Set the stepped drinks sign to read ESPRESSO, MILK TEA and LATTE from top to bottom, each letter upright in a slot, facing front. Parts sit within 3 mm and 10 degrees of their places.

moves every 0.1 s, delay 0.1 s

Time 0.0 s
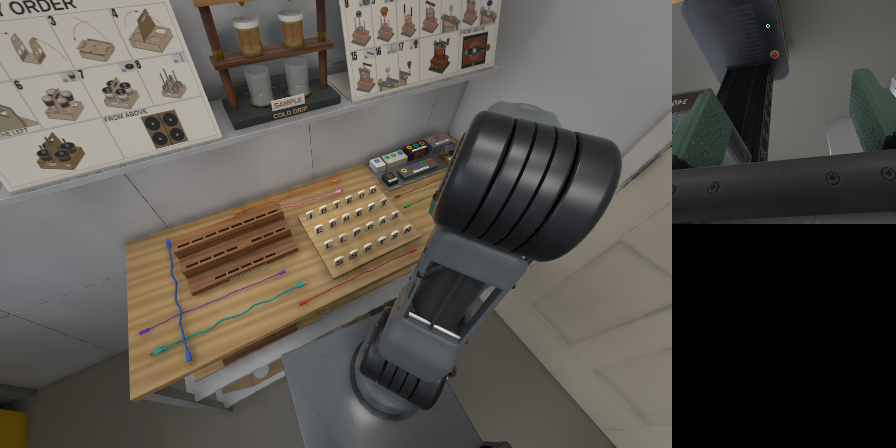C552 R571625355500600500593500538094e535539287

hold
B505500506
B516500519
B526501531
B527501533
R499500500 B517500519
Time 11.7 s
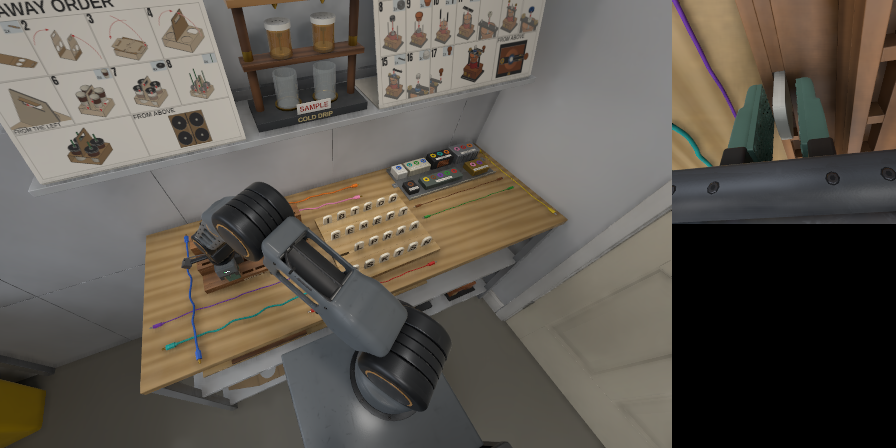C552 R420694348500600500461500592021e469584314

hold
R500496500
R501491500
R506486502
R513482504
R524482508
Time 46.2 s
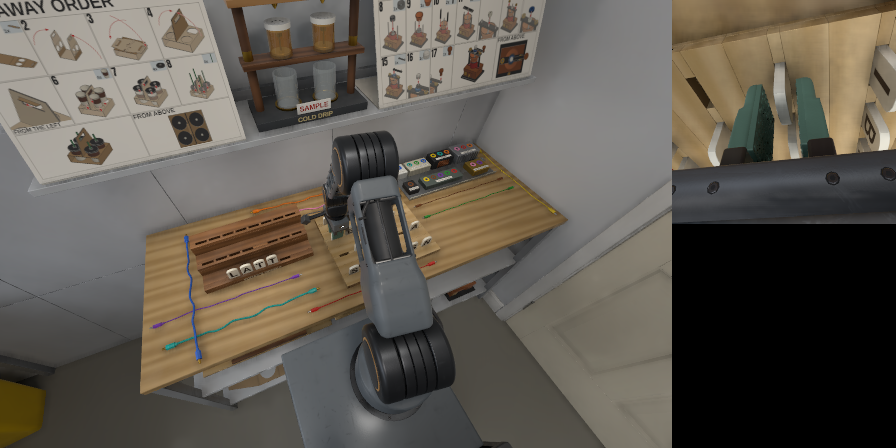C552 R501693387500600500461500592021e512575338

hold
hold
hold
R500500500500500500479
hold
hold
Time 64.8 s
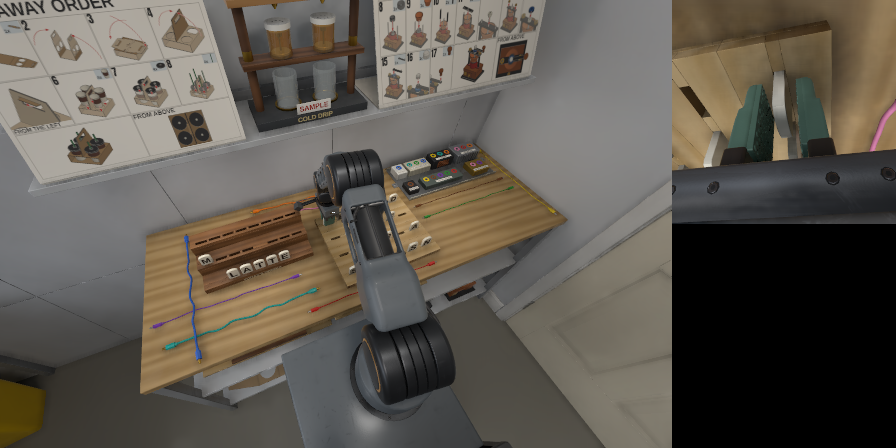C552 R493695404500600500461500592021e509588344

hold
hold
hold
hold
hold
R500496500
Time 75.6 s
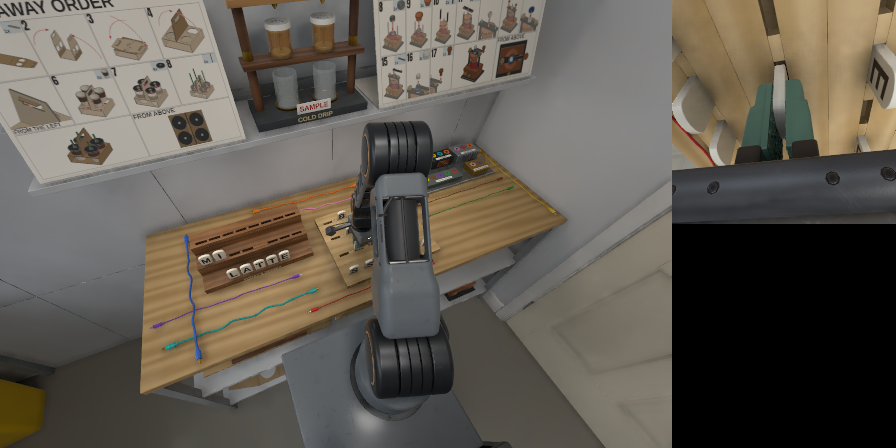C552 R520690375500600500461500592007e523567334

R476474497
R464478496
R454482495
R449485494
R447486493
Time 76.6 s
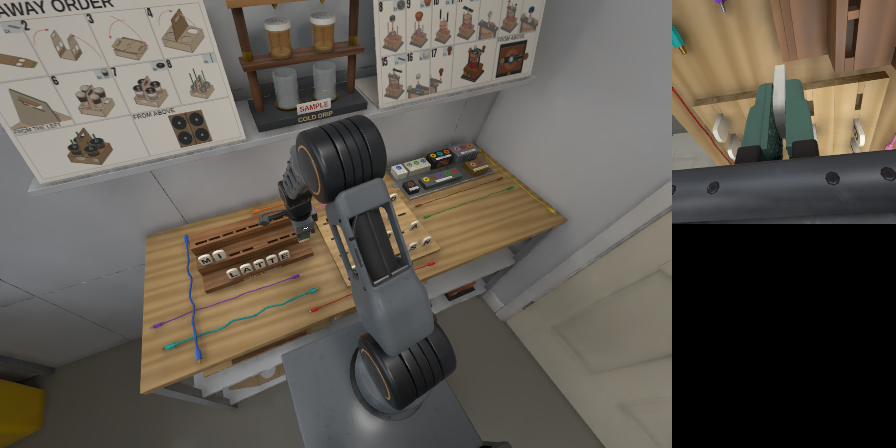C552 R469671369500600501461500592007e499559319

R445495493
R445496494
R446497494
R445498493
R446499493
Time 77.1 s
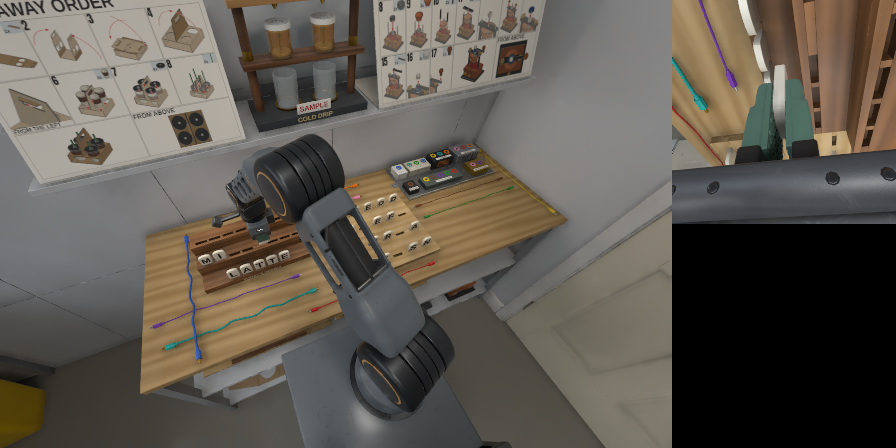C552 R442669366500600500461500592007e488564318

R452500494
R459501495
R471501497
R483501498
R493500499
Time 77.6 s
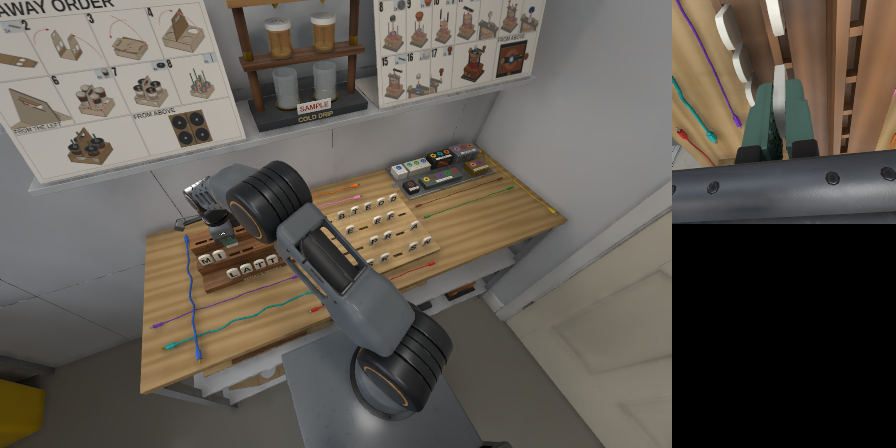C552 R420669363500600500461500592007e476575316

hold
hold
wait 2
R500509501
R500519501
R500524501
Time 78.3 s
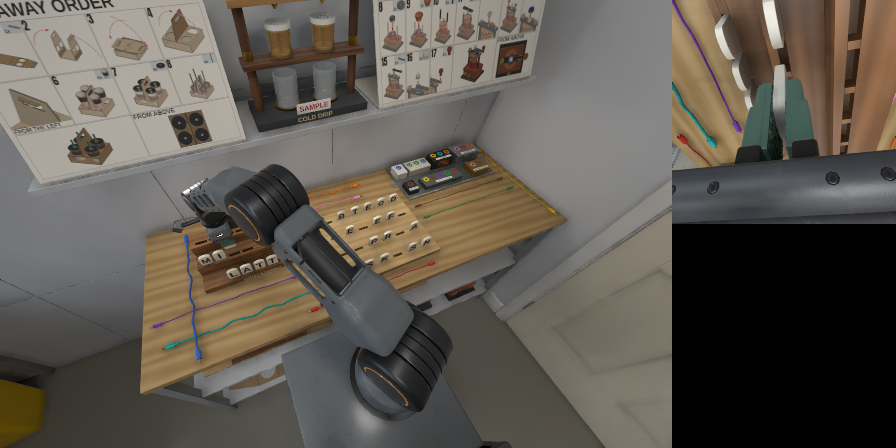C552 R419672363500600500461500592007e475577317

R501523500
R501518500
R500513500
R500510500
R500510500
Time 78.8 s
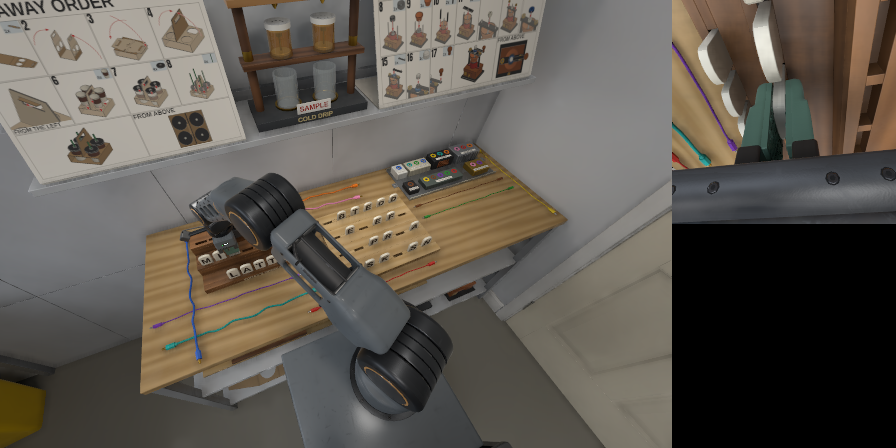C552 R419681363500600500461500592007e473583319

hold
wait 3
R500500500500500500514
hold
hold
hold
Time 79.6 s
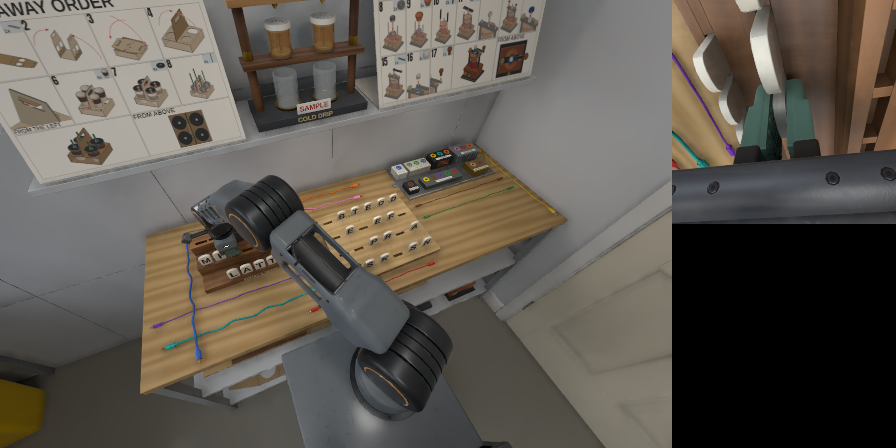C552 R419684363500600500461500592013e472584319

hold
hold
hold
hold
hold
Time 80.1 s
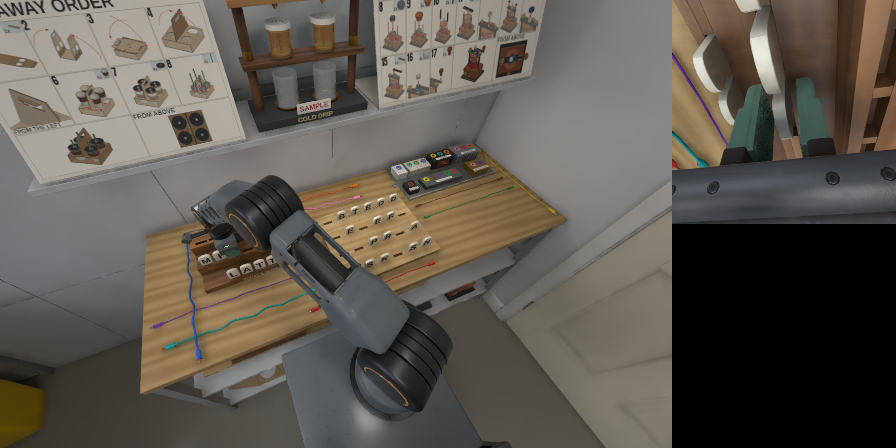C552 R419684363500600500461500592021e472584319

R500496500
R501491500
R502484500
R506480500
R515479500
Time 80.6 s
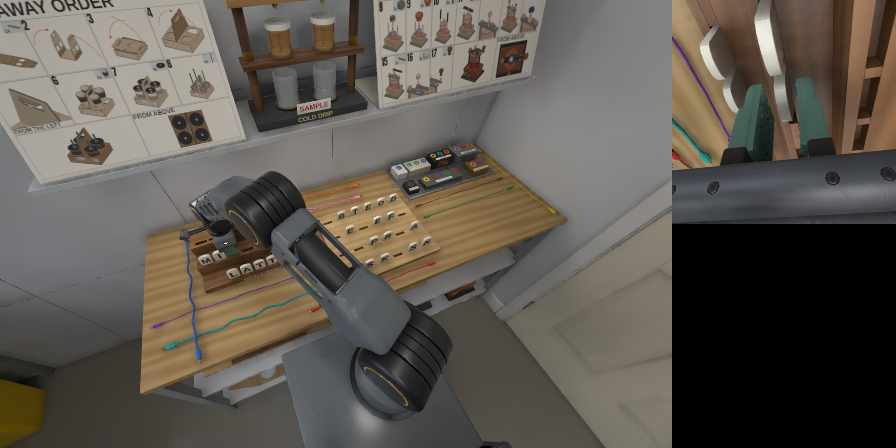C552 R420679363500600501461500592021e473582318

R526482500
R538488501
R546494501
R551498500
R552500500
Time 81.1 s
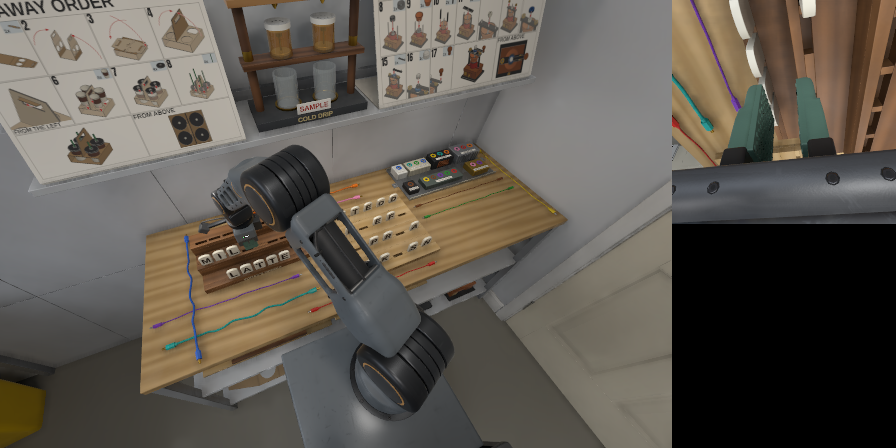C552 R439672363500600501461499592021e483568317

R553501500
R552501500
R552502501
R553503501
R552504501
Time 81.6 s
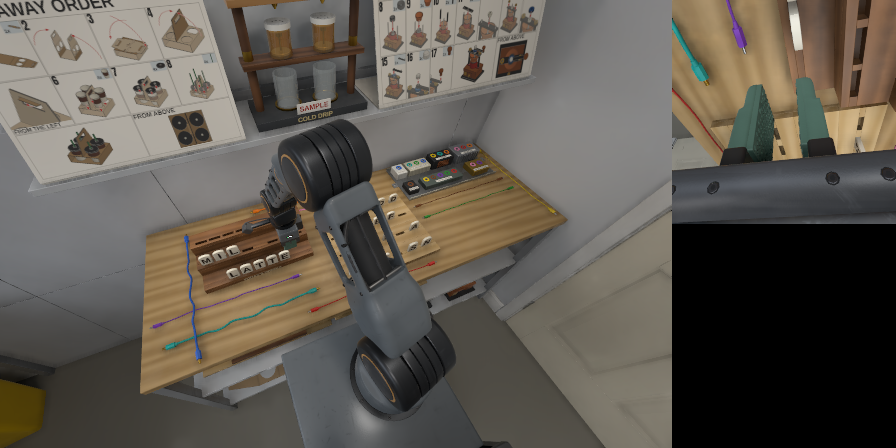C552 R468672363499600500461499592021e497559317

R552505500
R552507500
R552508501
R552508501
R552509500
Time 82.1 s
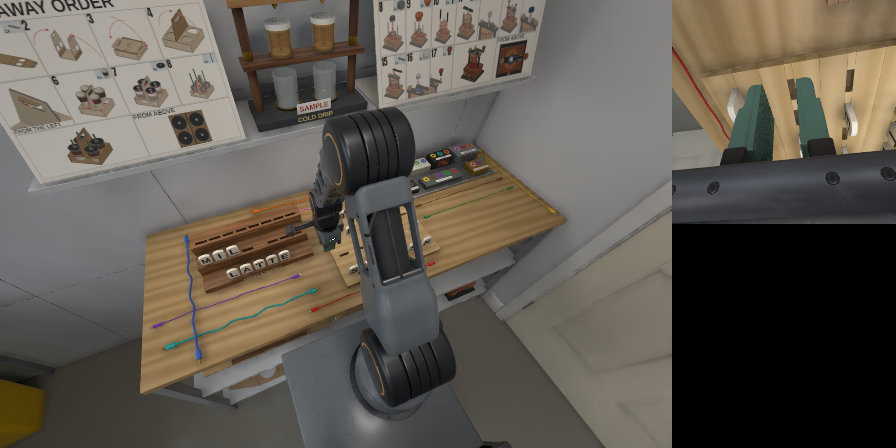C552 R497676363499600500461500592021e510555320

R552510500
R552511501
R551512501
R550512501
R546511501
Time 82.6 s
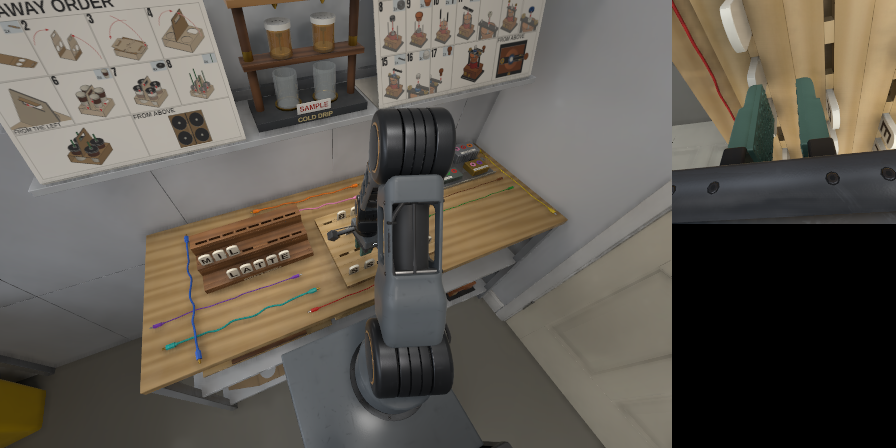C552 R525682363499600500461500592021e525556324

R539510501
R528507501
R517504501
R508502500
hold
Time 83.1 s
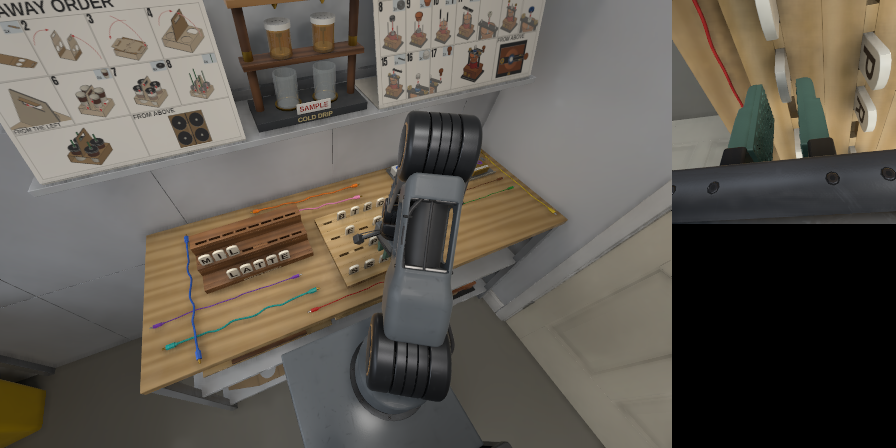C552 R541686363499600500461500592021e535559327

hold
hold
R499512500
R499522501
R499523501
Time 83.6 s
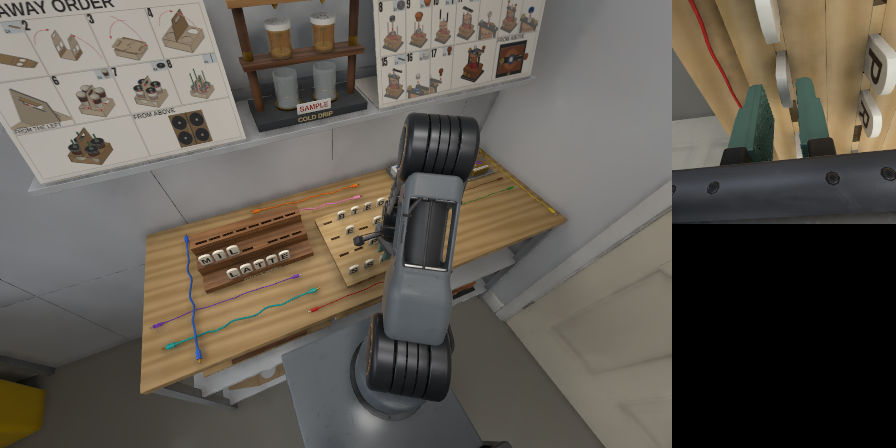C552 R541689363500600500461500592021e536561329

R500517500
R500509499
R500503500
hold
hold
R500500500500500500479
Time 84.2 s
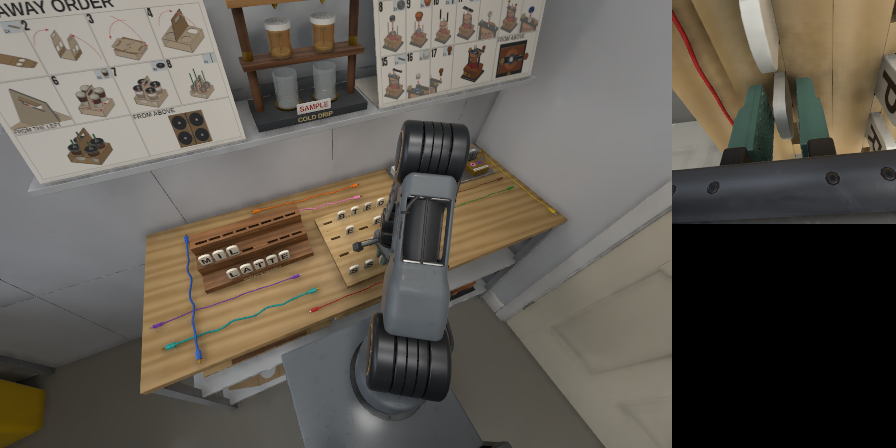C552 R541695363500600500461500592021e536566333

hold
hold
hold
hold
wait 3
R500496500
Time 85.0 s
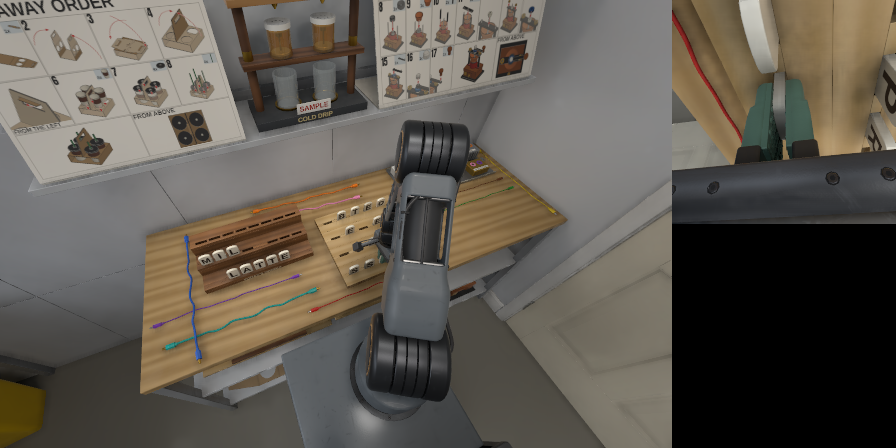C552 R541695363500600500461500592007e536566333

R500490500
R498482500
R495474500
R487470501
R478469501
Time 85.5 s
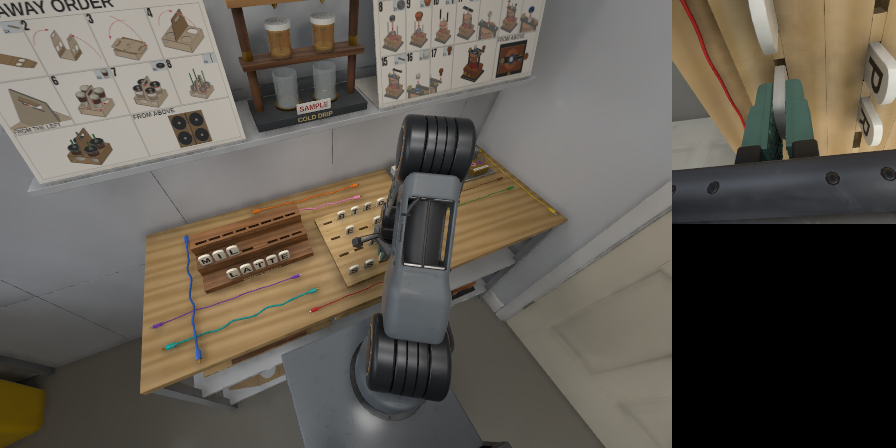C552 R540688363500600501461499592007e535561329

R466474501
R456481501
R450487501
R447490502
R446491502
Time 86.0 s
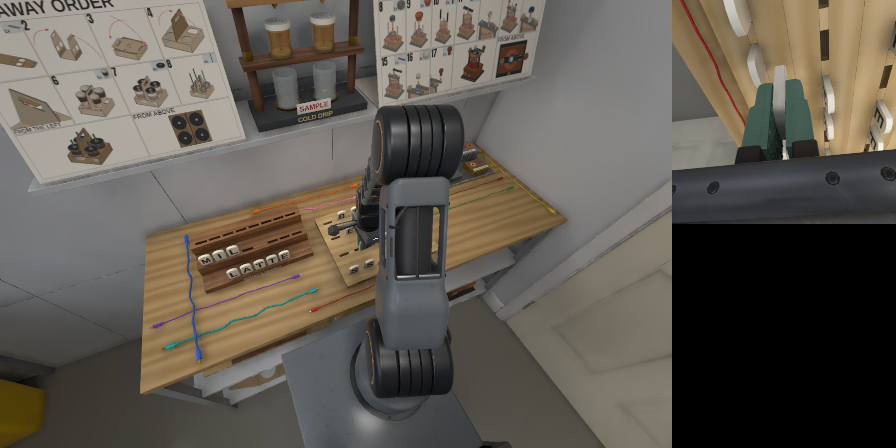C552 R520675364500600500461500592007e523553320

R446492502
R446492502
R445493502
R445494502
R445494502
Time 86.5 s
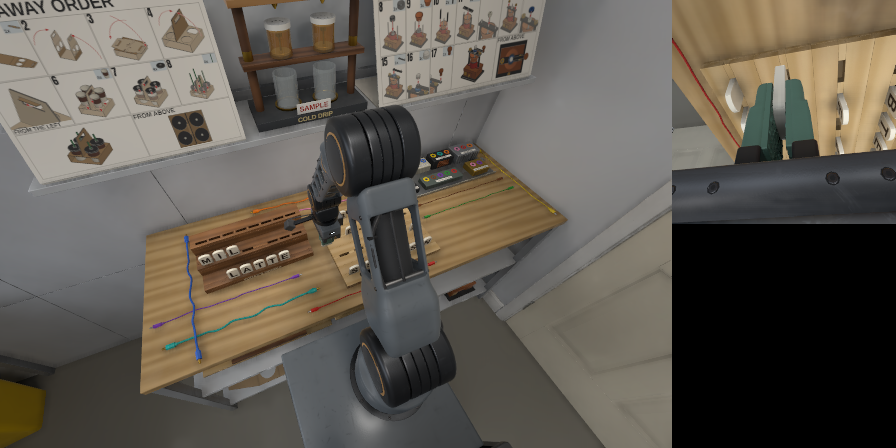C552 R491671365501600500461500592007e510553317

R446496502
R446497502
R445498502
R446499502
R446500502
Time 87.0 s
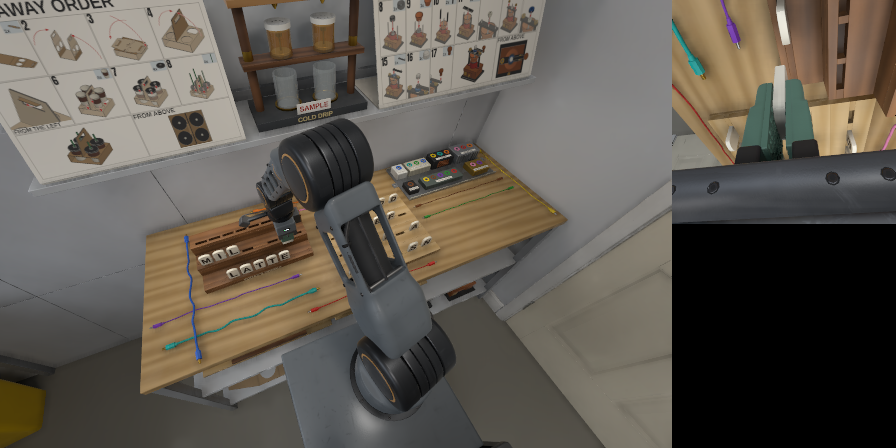C552 R460668366501600500461500592007e496559317

R447501502
R452502502
R459502501
R471501501
R483500501
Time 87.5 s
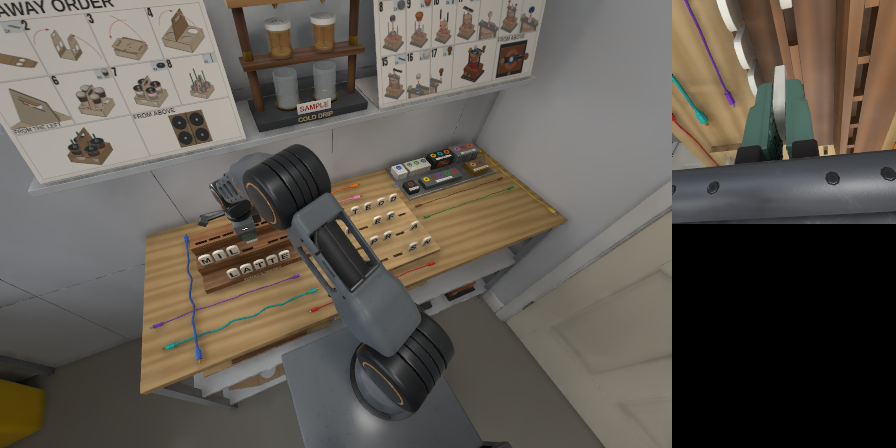C552 R433669367500600500461500592007e482570318

R493500500
hold
hold
hold
hold
hold
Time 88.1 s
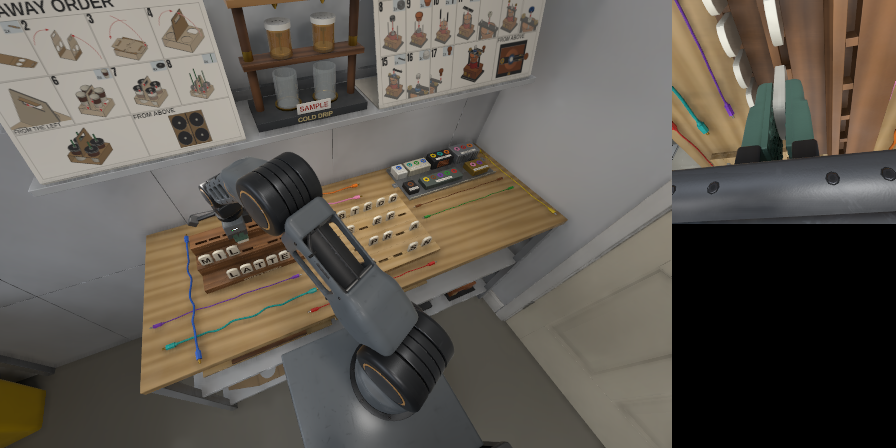C552 R429669367500600500461500592007e480572318

R500509501
R500519501
R500524501
R500523500
R500518500
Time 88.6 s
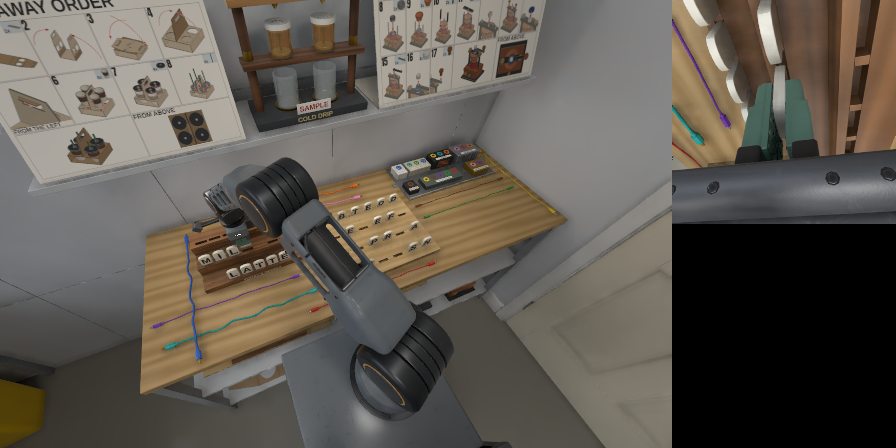C552 R429677367500600500461500592007e478576320

R500513500
R501511500
R500509500
R500506500
hold
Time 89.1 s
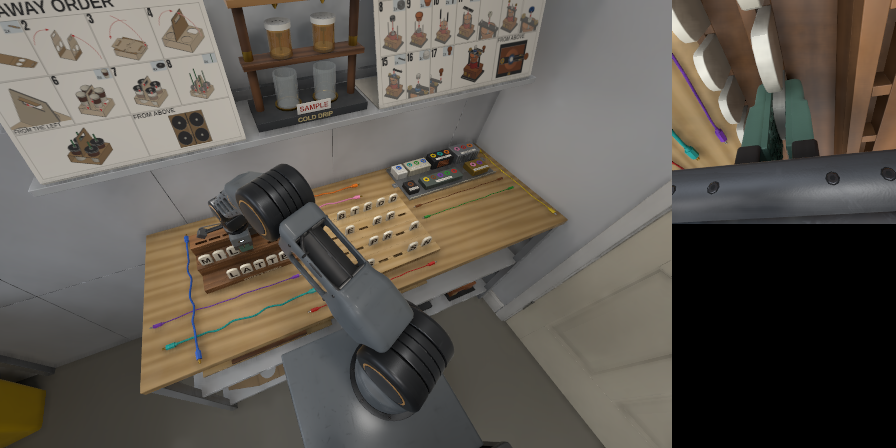C552 R429684367500600500461500592007e477581321

hold
hold
R500500500500500500514
hold
hold
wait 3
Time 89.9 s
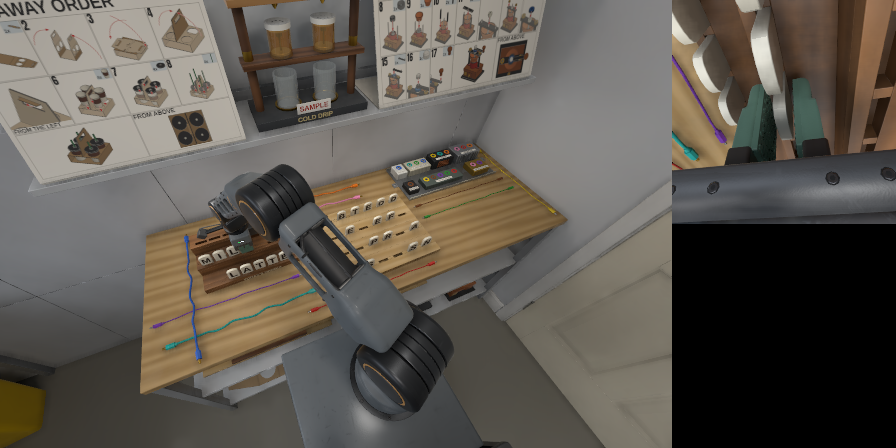C552 R429684367500600500461500592021e476581322

hold
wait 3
R500496500
R501492501
R505486502
R510482505
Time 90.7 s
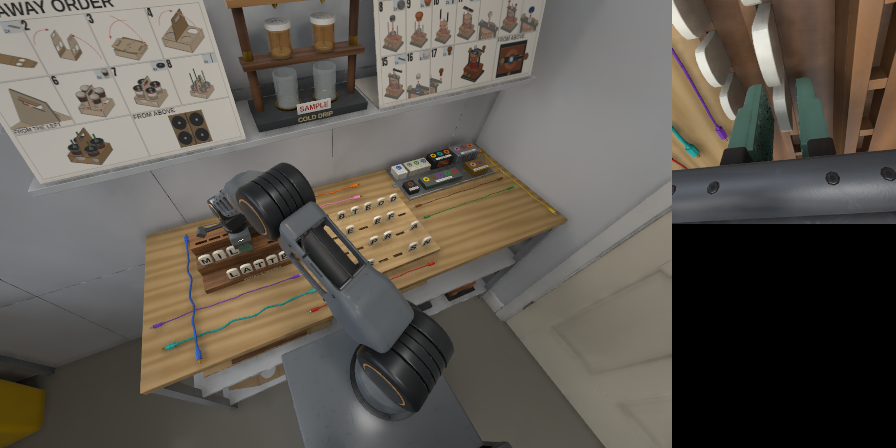C552 R429681367500600500461500592021e477580321

R520482511
R530486516
R539491521
R544494524
R546496525
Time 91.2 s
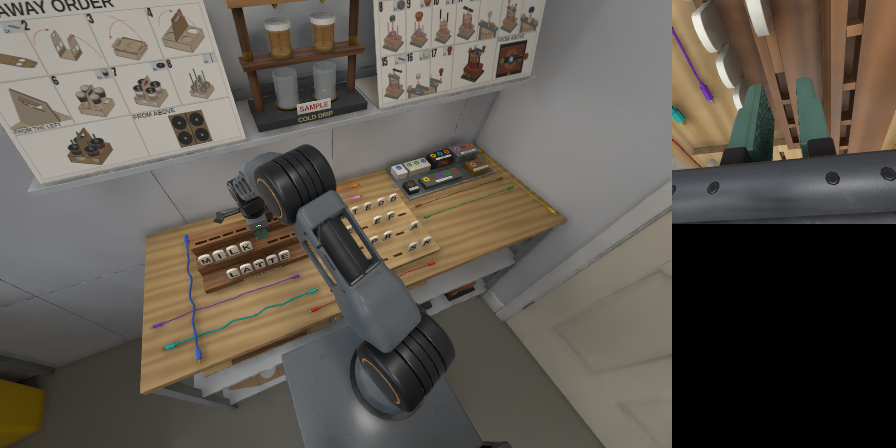C552 R444674376500600500461500592021e485572323

R546498525
R546499525
R546500524
R546501524
R546504525
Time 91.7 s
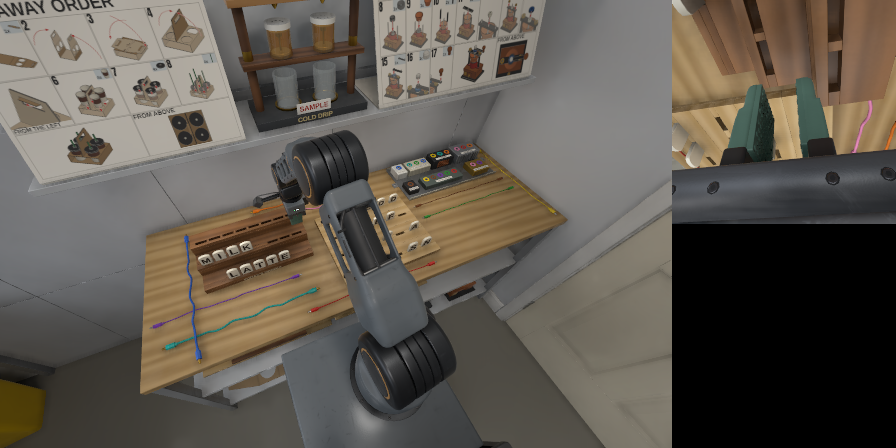C552 R472673390500600500461500592021e500570331

R546507525
R545509524
R544511524
R544513523
R545514524
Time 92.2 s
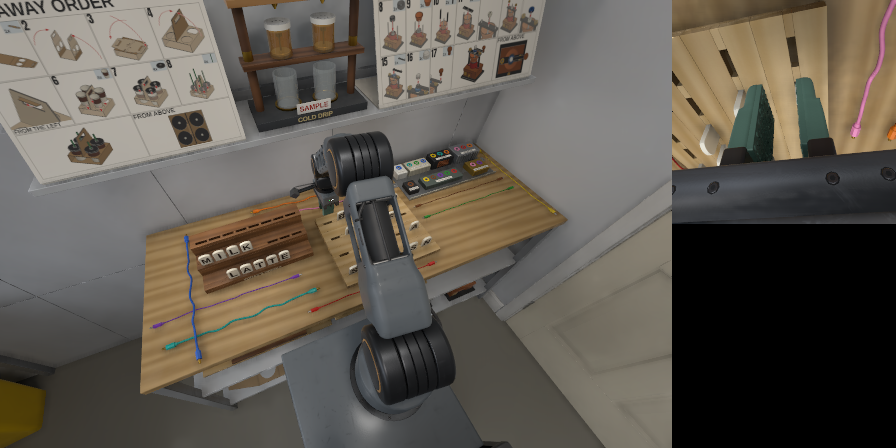C552 R495678403500600500461500592021e510574338

R543514523
R539514521
R534512518
R524508513
R514505507
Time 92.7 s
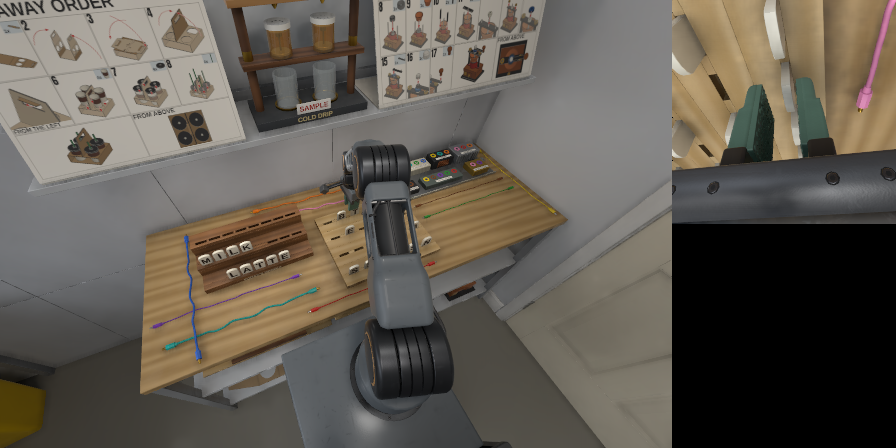C552 R517685414500600500461500592021e522586346

R506502503
hold
hold
hold
R500512500
R500523500
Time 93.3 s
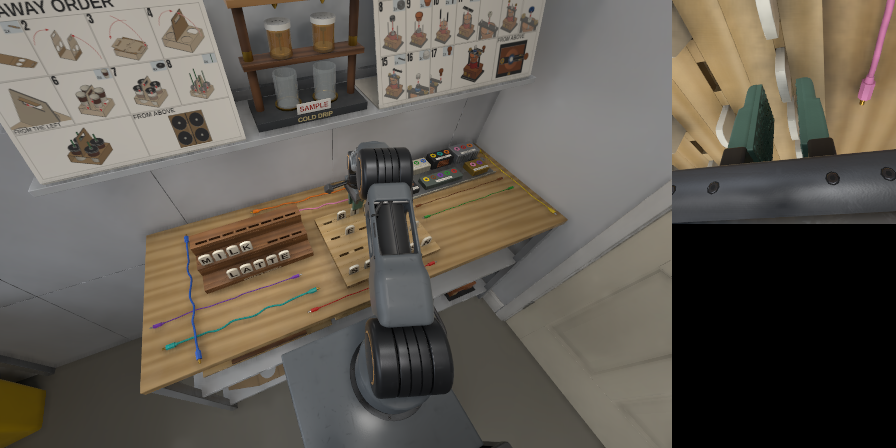C552 R519686415500600501461499592021e523588347

R500524500
R500517501
R500508500
R500502500
hold
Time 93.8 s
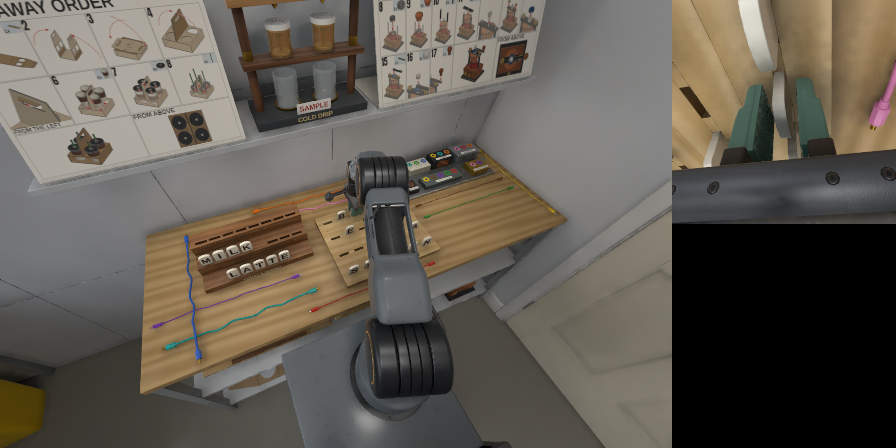C552 R519695415500600500461500592021e523594348

hold
R500500500500500500479
hold
hold
hold
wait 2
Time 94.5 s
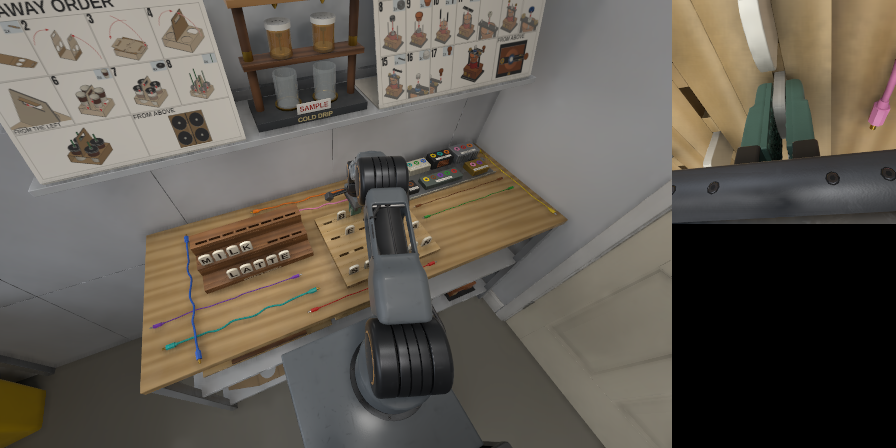C552 R519695415500600500461500592008e523594348

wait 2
R500496500
R500492500
R499483499
R497476498
R492470496
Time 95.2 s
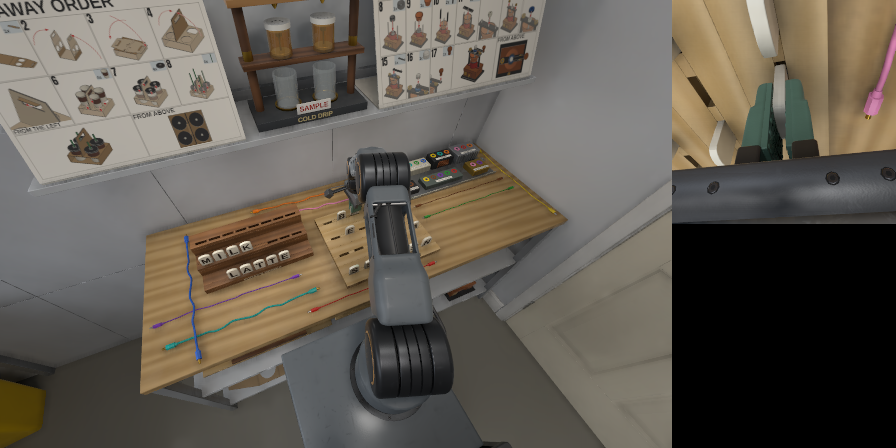C552 R518690415500600500461500592007e523591347

R485469492
R475472486
R467478481
R461484478
R458489476
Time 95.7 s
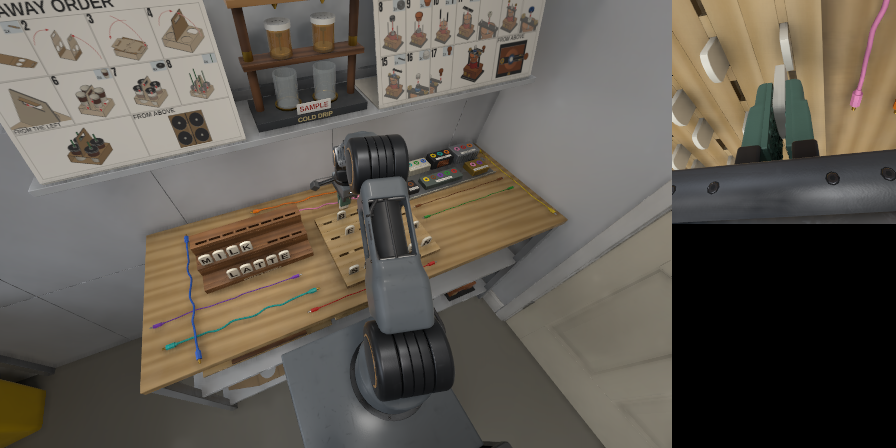C552 R506676408500600501461499592007e518577341

R456491476
R455491475
R456492475
R456493475
R456494476
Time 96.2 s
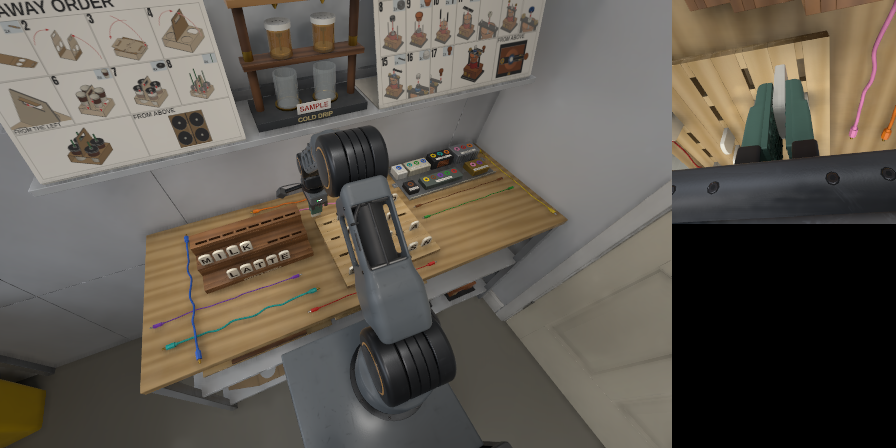C552 R481671394500600501461500592007e506569333

R456495476
R456497475
R457498475
R460498477
R466499481
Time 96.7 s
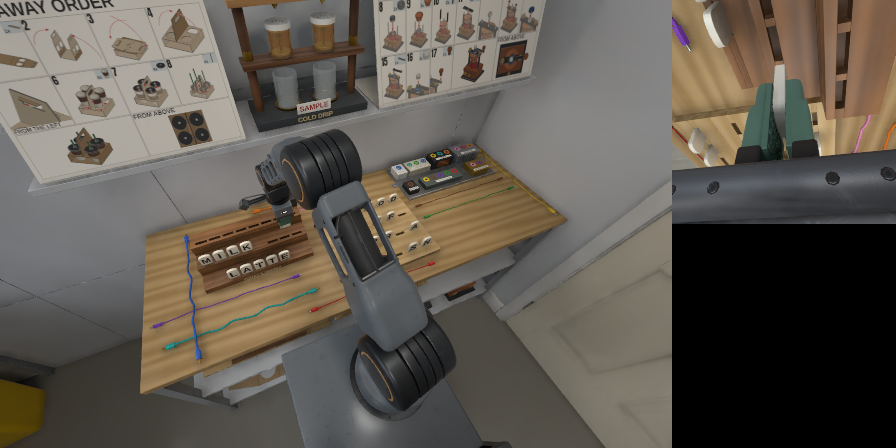C552 R457669381500600501461500592007e495567325

R476500487
R486500492
R494500496
hold
hold
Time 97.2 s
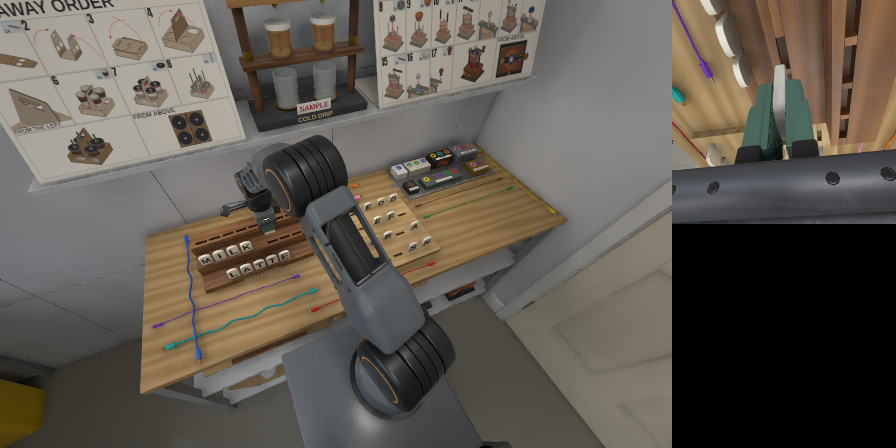C552 R448669375500600501461500592007e489568322

R500509501
R500519501
R500524500
R501523500
R501518500
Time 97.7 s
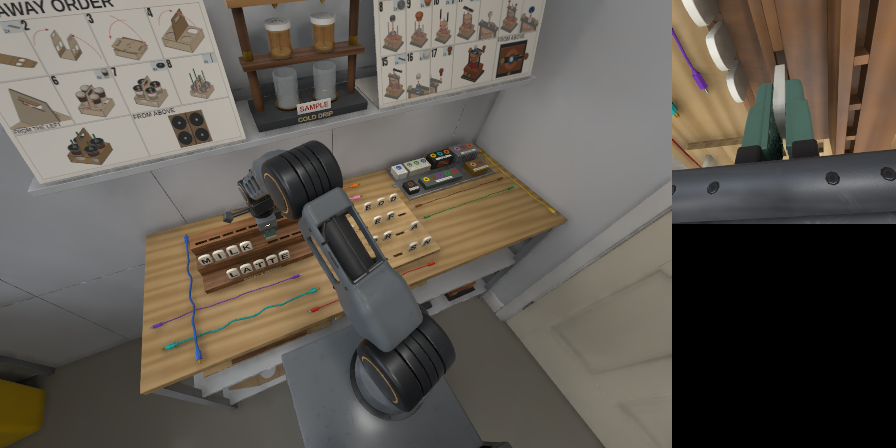C552 R448678375500600500461500592007e487573325

R500514500
R500510500
R500510500
hold
R500501500
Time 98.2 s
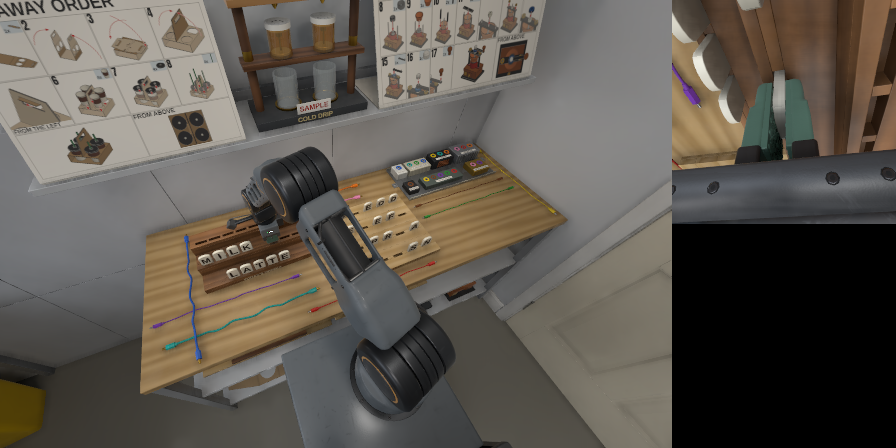C552 R448683375500600500461500592007e486576326

hold
hold
R500500500500500500514
hold
hold
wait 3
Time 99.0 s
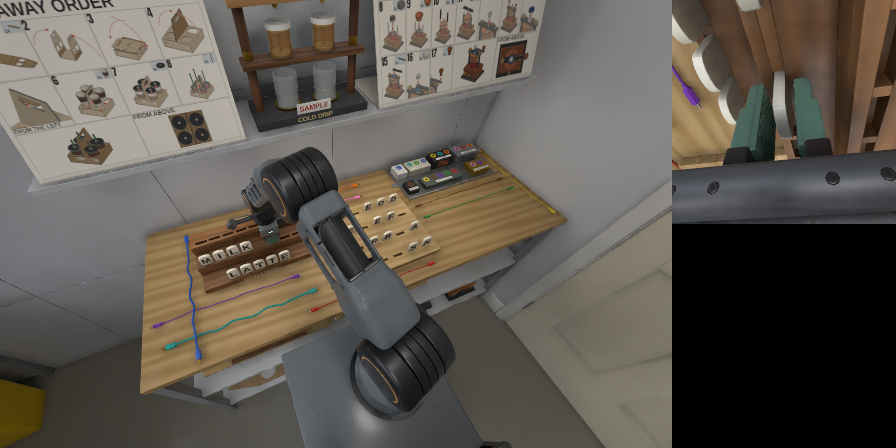C552 R448683375500600500461500592021e486576326

hold
hold
R500496500
R501492500
R505486501
R512483503
